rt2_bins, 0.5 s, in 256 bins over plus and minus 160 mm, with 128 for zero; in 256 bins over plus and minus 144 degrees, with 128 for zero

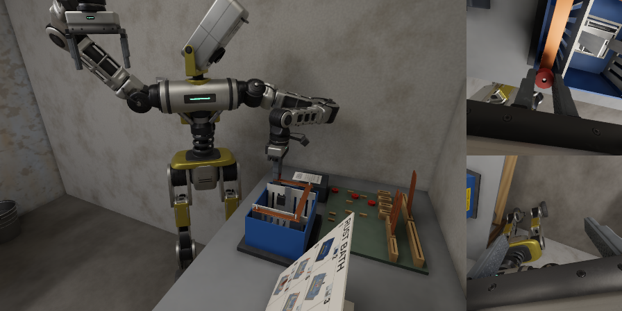R 313 -255 564, 0 0 -100, 0 -100 0, 110. L 289 253 172, -1 0 -100, 83 -56 0, 24. Base. Camera 1074 -31 601, -91 14 -39, 16 99 -2

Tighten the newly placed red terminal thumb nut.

0 128 128 128 128 128 128 0 128 128 128 128 128 71 255 128 128 128
